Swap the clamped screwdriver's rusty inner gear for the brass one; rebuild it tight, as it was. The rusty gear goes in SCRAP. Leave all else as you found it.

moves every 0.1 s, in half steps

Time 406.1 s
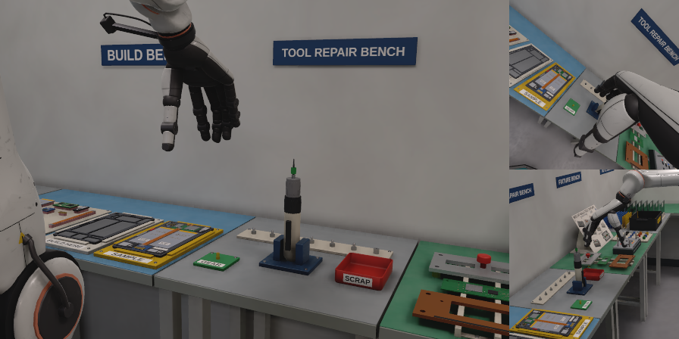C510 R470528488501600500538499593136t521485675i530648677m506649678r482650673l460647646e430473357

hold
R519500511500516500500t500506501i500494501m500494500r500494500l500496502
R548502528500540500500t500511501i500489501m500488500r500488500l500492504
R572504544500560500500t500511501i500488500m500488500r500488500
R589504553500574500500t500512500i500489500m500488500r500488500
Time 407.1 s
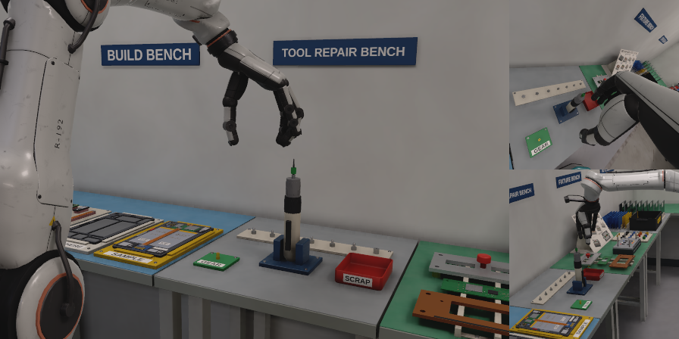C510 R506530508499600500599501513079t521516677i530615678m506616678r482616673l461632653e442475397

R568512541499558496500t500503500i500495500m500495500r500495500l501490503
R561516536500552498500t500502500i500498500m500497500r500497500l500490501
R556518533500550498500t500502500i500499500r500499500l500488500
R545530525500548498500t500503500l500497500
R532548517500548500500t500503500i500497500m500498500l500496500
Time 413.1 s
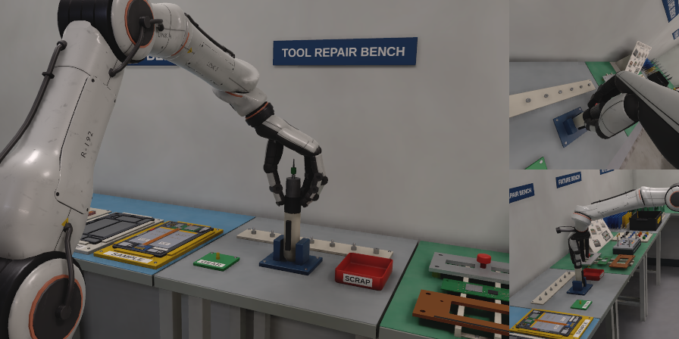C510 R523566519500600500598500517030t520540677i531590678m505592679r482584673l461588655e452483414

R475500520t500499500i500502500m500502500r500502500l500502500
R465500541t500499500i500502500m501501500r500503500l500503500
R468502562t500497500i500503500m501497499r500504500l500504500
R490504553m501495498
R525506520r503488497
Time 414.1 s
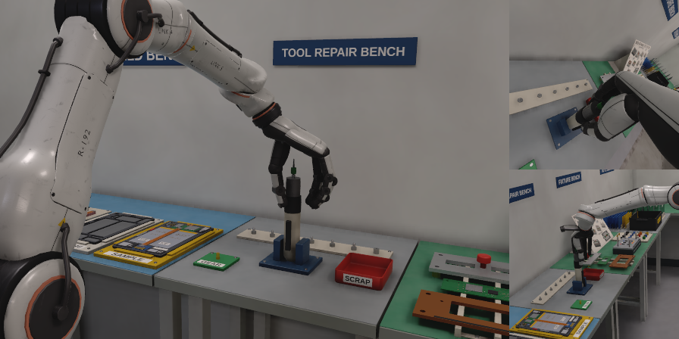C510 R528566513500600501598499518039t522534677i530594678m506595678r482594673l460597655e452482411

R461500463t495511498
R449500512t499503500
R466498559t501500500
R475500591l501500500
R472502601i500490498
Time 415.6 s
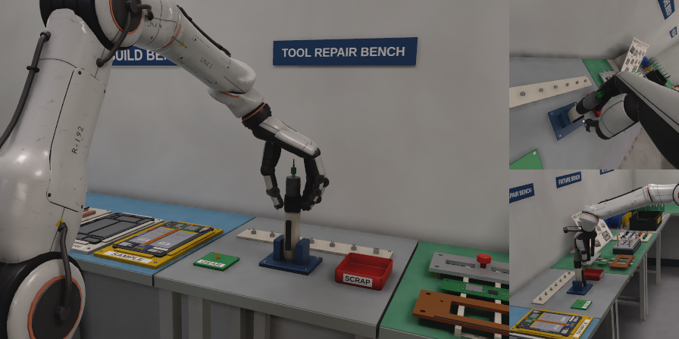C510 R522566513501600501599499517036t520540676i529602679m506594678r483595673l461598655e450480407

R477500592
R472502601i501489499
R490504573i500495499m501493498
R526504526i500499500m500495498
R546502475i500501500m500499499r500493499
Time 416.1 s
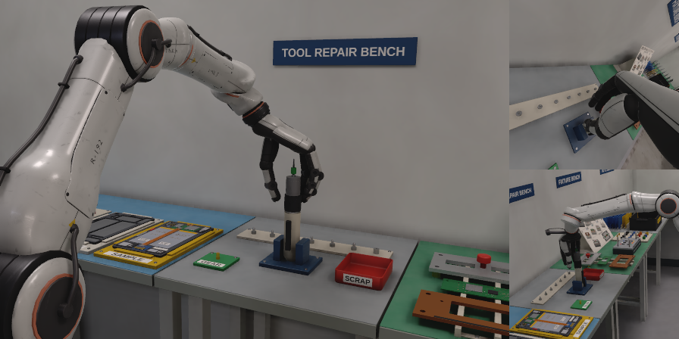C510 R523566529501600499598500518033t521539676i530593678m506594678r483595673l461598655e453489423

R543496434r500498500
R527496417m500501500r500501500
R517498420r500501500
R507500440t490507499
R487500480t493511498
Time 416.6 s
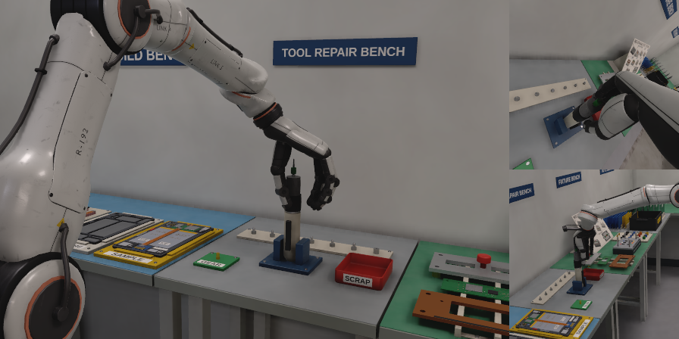C510 R527566512500600501598499518035t520538677i530594678m506594678r482595673l461598655e452481409

R475500518t499504499
R480500537t501500500
R491500533498520500500
R498498514500554500500t503500500
R499498504500572500500
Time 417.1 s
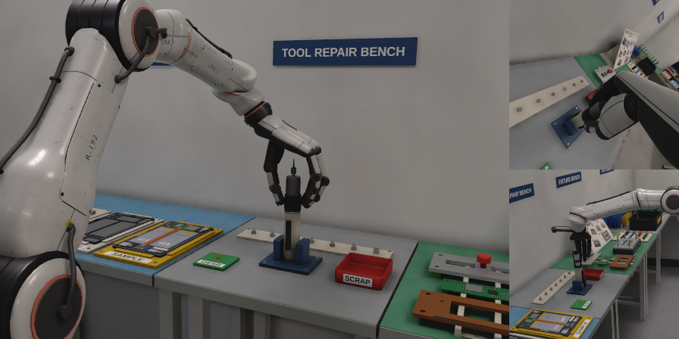C510 R524566518500600500600500491035t520537677i530594678m506594678r482595673l461598655e453486418

R500498500500576500500
R500498500500572500500t502502500
R502500498498566500500
R500500498498560500500t500501500
R500502498498538500500
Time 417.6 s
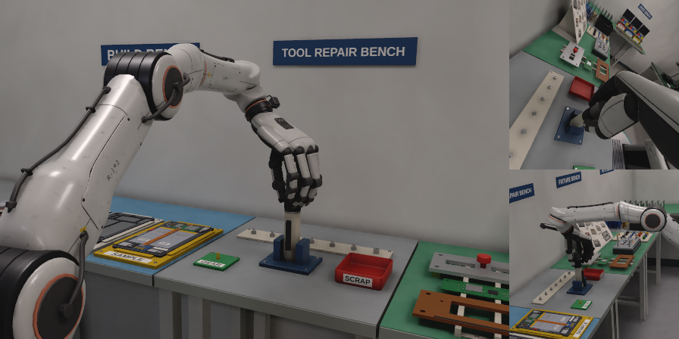C510 R524566519501600501576499435034t522539677i530594678m506594678r482595673l461598655e458504437

R500502498500514502500
R501500496500502502500
hold
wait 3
R499496496
hold
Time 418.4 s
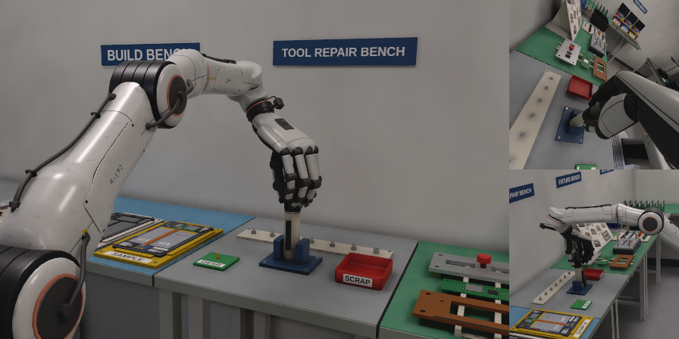C510 R524566519501600500575500433034t522539677i530594678m506594678r482595673l461598655e459507440

hold
Rt499500500
hold
Ri500495500m500496500r500495500l500495500
R502500498500498500500m500490500
R502500498500496500500t500503499i499499499m500501500r500495500l500495500
Rt501511497i499497498m500502499
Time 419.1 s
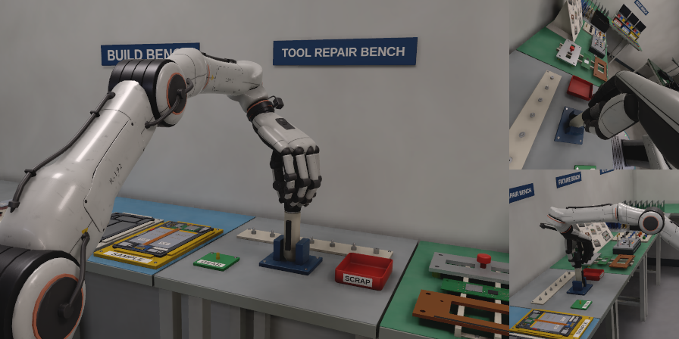C510 R524566518500600500576500435032t521539676i530592678m506592678r482589673l461592655e459506439

R500500498500488500500t502519496i499493498m500501499
R500498498500464500500t501513497i500494498
R498496498500444500500t501513497i500493498m500498499
R498498498502432500500t501515496i500491498m500497499
R498498498502426498500t501517496i500490498m500496499
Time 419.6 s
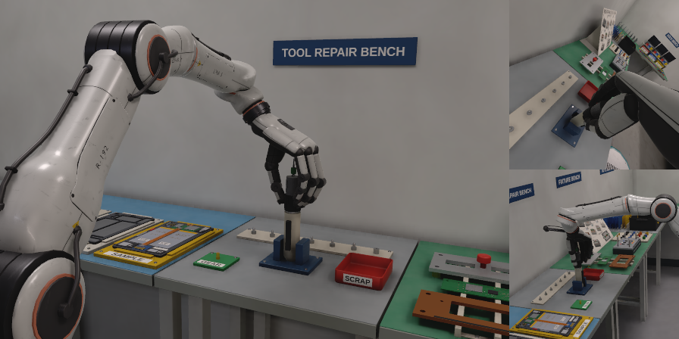C510 R524566519500600500597500474029t522542676i530592678m505592677r482588673l461591655e455494428

R499496496502422498500t501520494i499489497
R499498496502416500500
R499498494502418500500t501521494i499488497m501494498r500499500l500499500
R499498494502422500500
R497498493502428500500
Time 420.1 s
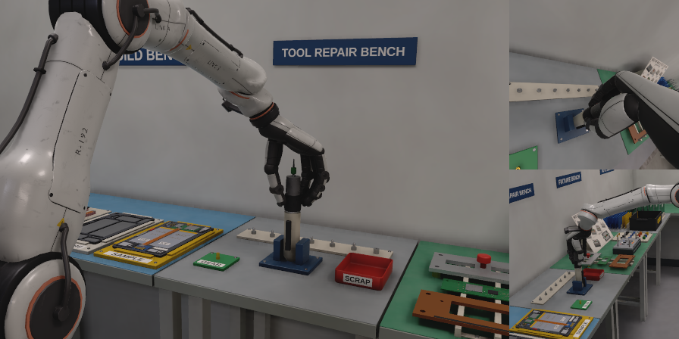C510 R523566519501600499588500548028t522543676i530592678m506592677r482588673l461591655e452481409

R499498494502438500500
R499498494502448500500
R499498494502452500500
R499498494502452502500t500519495
R501498494502452502500
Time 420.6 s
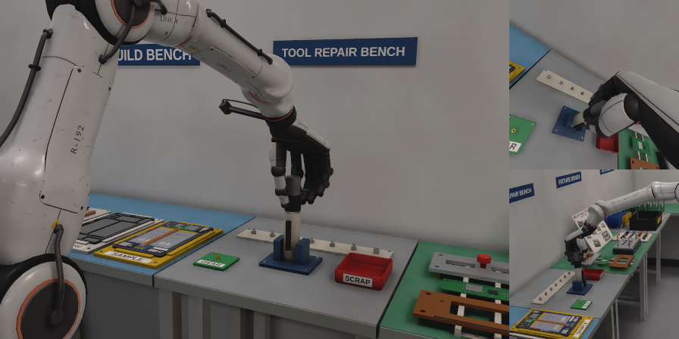C510 R523566518501600499554500584028t522543676i530593678m506593678r482588673l461590655e453478403

R501498494502452502500
R501498494500452502500
R501498496500452502500
R501498496502450502500
R501498496502446502500
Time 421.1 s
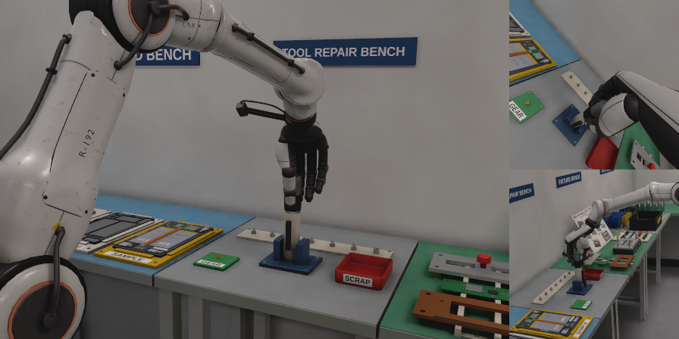C510 R523565517502600500510500599028t521543676i530593678m506593678r482588673l461590655e459481404

R501496496500442502500
R501496496500434502500
R503496494500426502500
R503496494500424502500
R503496496499426504500
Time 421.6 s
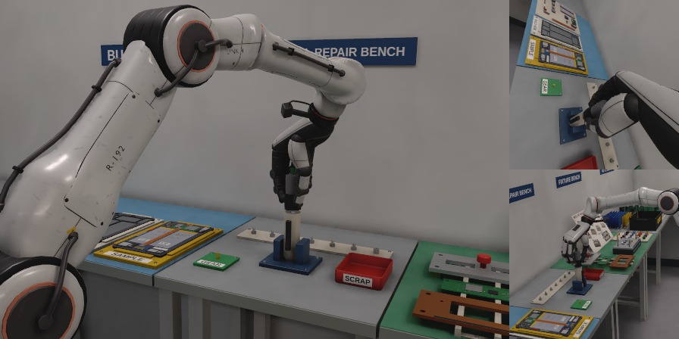C510 R524565517502600501447500585028t521543676i530593678m506593678r482588673l461590655e472491414

R503496496497440504500
R500498498498470502500
hold
hold
hold
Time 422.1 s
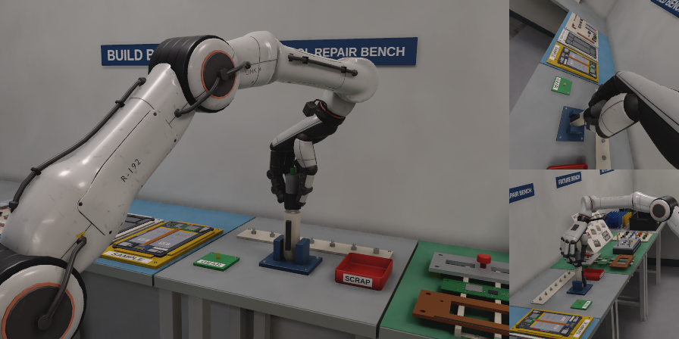C510 R524565517502600501431501572029t521543676i530592678m506593678r482588673l461590655e479499420

hold
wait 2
R498498500
R498498500500498500500
hold
R498498498500500500500
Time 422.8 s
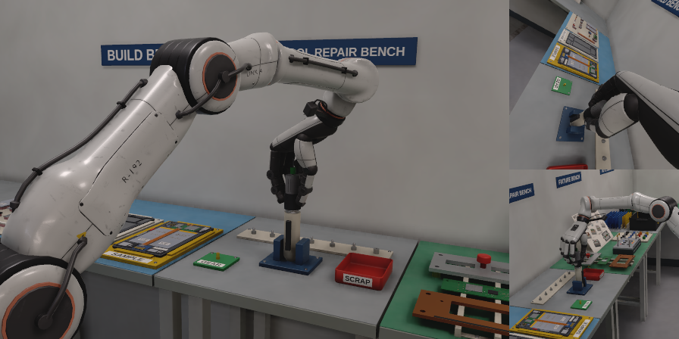C510 R524565517501600500430501571029t521543676i530592678m506593678r482588673l461590655e479500421

R498496498
R500490498t502519495i499487496m500492497
R500484498
R498480498
R497474495500502500500
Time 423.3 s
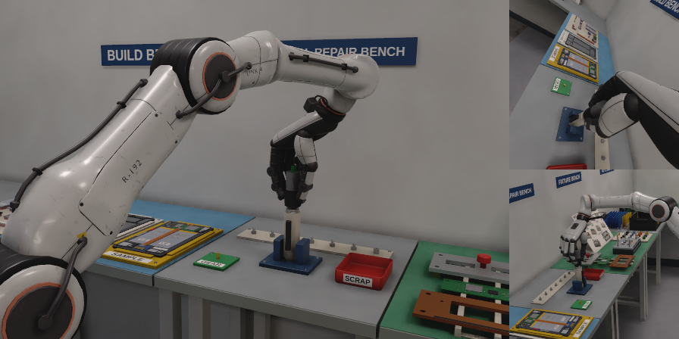C510 R524563517501600500430501572028t521543676i530592678m505593678r482588673l461590655e479500421

R487474480500514500500
R476480462500528500500
R467486452502540500500
R467494452502548500500
R469498453500554500500
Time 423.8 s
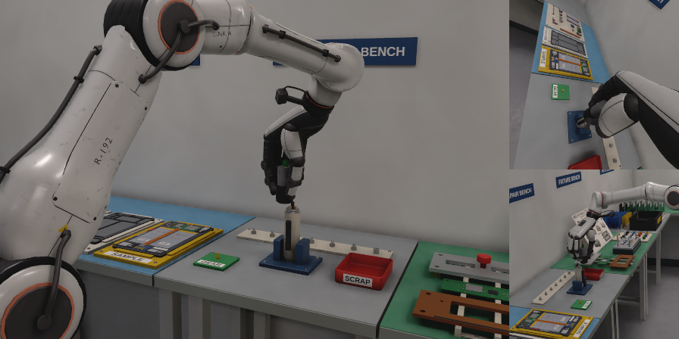C510 R517559508501600500454500589028t521543676i530592678m505593677r482588673l461590655e466484406

R466502448500560500500
R464510448500564498500
R465522450500566498500
R472532461500560498500
R480538471498554498500
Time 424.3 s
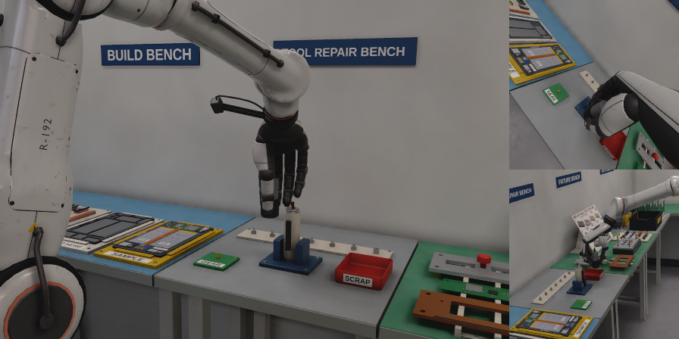C510 R509564495500600500513499599028t521543676i530592678m505593677r482587673l461590655e445473385

R487540480498548498500
R492538487500542498500
R495534493500536498500
R497530495498534498500
R497530495498534500500
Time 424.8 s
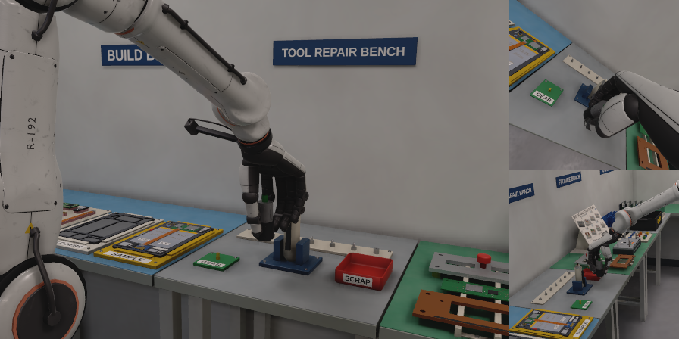C510 R506574492500600500551500586028t521543676i530592678m505593677r482588673l461590655e440472381

R499530496498532500500
R500530498498532498500
R500532500498532498500
R502532500500532498500
R502536500500536498500
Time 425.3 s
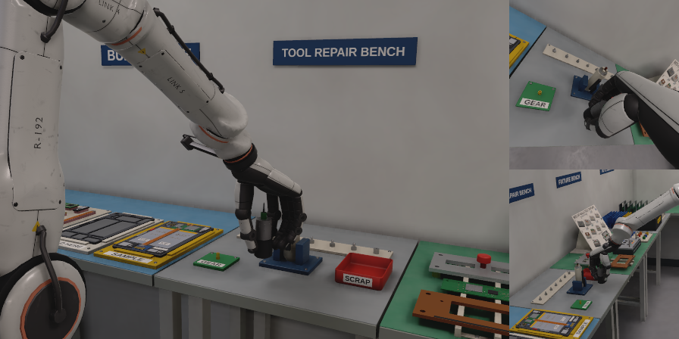C510 R506583491499600501575500566028t521543676i530592678m505593677r482587673l461590655e441472384

R500538500498542498500
R502542500498544498500
R502544500500532498500
R502544500500516498500
R502534498
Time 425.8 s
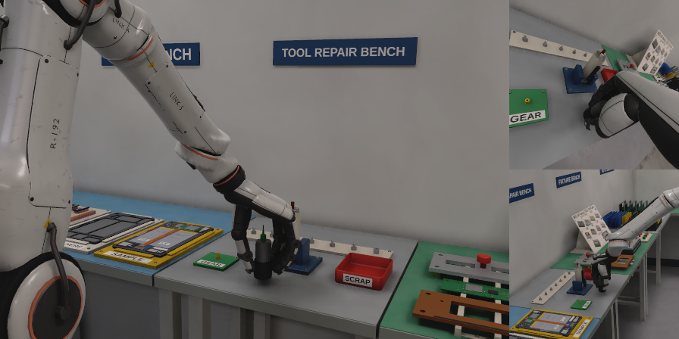C510 R506595492500600501592500540028t521543676i530592678m505593677r482587673l461590655e444474393

R500520498
R500506498
R500500500
hold
hold
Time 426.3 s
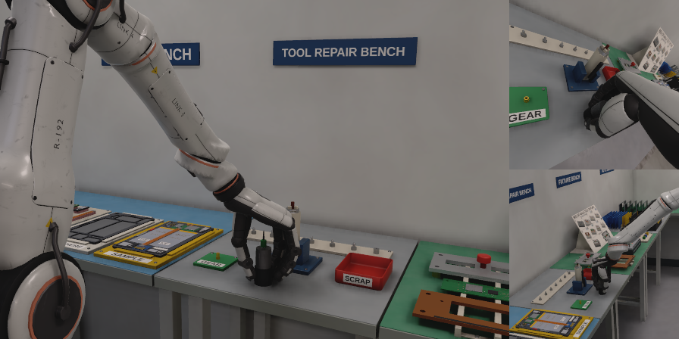C510 R506598492501600501592499540028t521543676i530592678m505593677r482587673l461590655e444475395

R500500498500502500500t502517495i500489497
Rt501508498i500495499m500497499
R500502498500502500500t500499500i499500500m500501500
R500498498i499501500r500501500l500501500
R498480498t500499500i500502500m500502500r500502500l500502500
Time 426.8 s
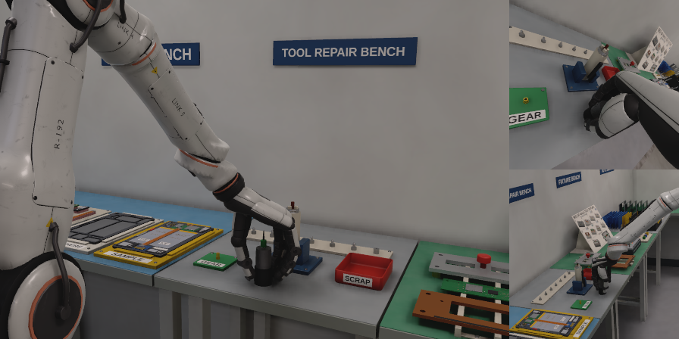C510 R506598492500600500592499539032t521540677i529594678m505594678r482588673l461591655e444475395

R498456498t500498500i500502500m500502500r500503500l500503500
R500428500500502500500t500497500i500504500m500504500r500505500l500505500
R500410498500504500500t500490500i500509500m500509500r500514500l500514500
R500402498500508500500t501486500i500513500m500514500r500518500l500517500
R502398500500514502500t501487500i500511500r500515500l500515500
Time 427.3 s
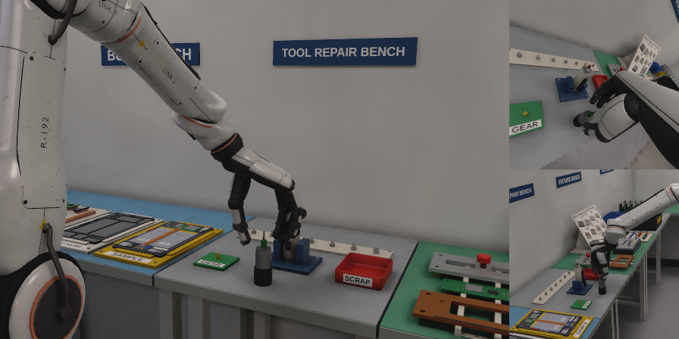C510 R506576492501600501594499534057t521528677i530606678m505607678r482606673l461609655e441473387

R509404509498516502500r500508500
R517414519498514500500
R526444528498510500500m501500500
R529472533500508502500
R521492524
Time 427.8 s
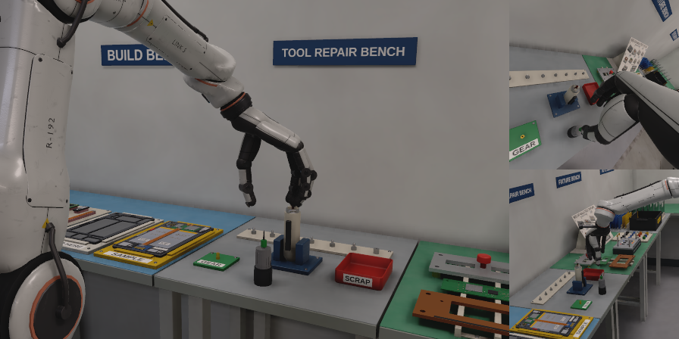C510 R511560498500600500597500523066t522523677i530610678m506610678r482611673l461613655e442473390

hold
R500498498500500498500
hold
hold
R500500498
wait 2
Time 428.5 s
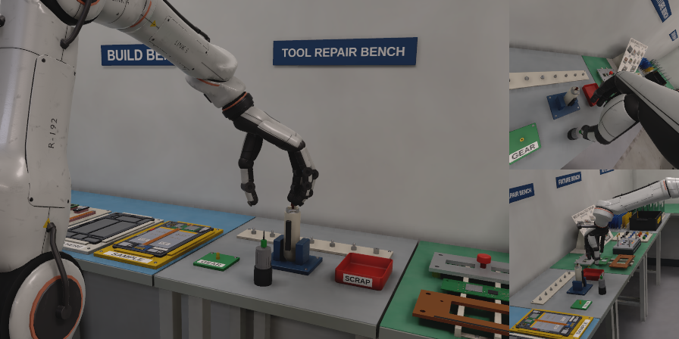C510 R512560498500600500597500523066t522523677i530610678m506610678r482611673l461613655e443474392

R502500498
hold
R500498498
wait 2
Rt500499500i500502500m500499500
Rt499491502i498512502m500487495r500492497l500498500
Rt499477502i495525502m501464472r501468483l503477496
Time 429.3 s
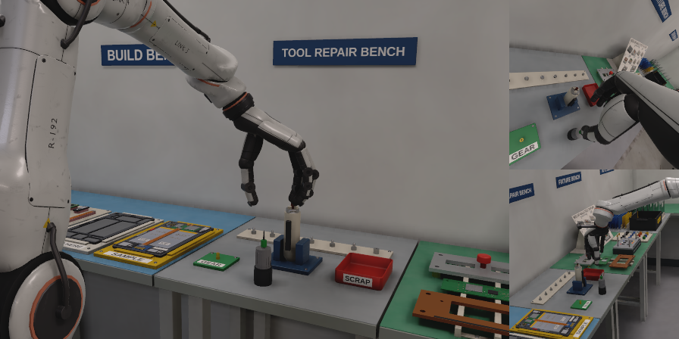C510 R512560498500600500597500523069t521520677i529615679m506606676r482608672l461613655e443474392

Rt500469499i493527499m502456444r502452455l508449474
Rt501473497i494523496m502473446r503461436l508447443
Rm501490467r502482449l506473443
Rm501497488r501496476l501495466
Rm501499492r501499494
